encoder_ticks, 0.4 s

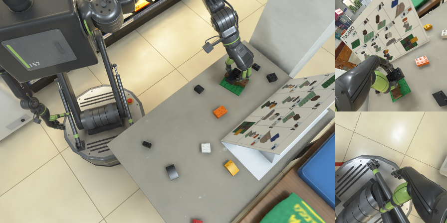R joints -45 13 -6 77 -134 23 -129, 8 -187 380, 2 78 -63, 27 -61 -74, 96, tips 15 -12 123, 21 106 124, 4 106 125, -13 107 122, -28 104 102. L joints 67 126 -86 114 76 -36 33, 250 617 853, 2 1 -100, -84 -53 -3, 26, tips 15 -26 124, 24 -67 125, 6 -67 126, -10 -43 56, -22 -42 51. Torso joints 314. Base. Camera 650 245 1624, -39 10 -92, 29 96 -2
1531,2192,1981,2920,528,2308,577,96,15,-12,123,21,106,124,4,106,125,-13,107,122,-28,104,102,2811,3477,1067,3340,2908,1637,2420,26,15,-26,124,24,-67,125,6,-67,126,-10,-43,56,-22,-42,51,314,0,0,2048

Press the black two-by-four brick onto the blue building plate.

1532,2192,1980,2919,530,2308,577,96,15,-12,123,21,106,124,4,106,125,-13,107,122,-28,104,102,2807,3482,1023,3263,2974,1690,2324,11,17,-47,117,23,-57,122,5,-55,121,-10,-43,56,-21,-42,51,314,0,0,2048
